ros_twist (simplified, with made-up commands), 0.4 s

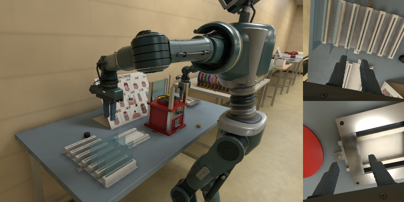R 492 -416 789, 1 0 -100, 0 -100 0, 56. L 344 439 925, 0 -1 -100, 100 0 0, 26. Base. Camera -232 909 1255, 58 -74 -33, -77 -63 6

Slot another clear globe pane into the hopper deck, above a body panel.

right_twist: {linear: {x: 0.000, y: 0.000, z: 0.000}, angular: {x: 0.00, y: 0.00, z: 0.00}}
right_gripper: {position: 0.056}
left_twist: {linear: {x: -0.035, y: 0.157, z: -0.110}, angular: {x: 0.00, y: 0.00, z: 0.00}}
left_gripper: {position: 0.026}
cmd_vel: {linear: {x: 0.000, y: 0.000}, angular: {z: 0.000}}
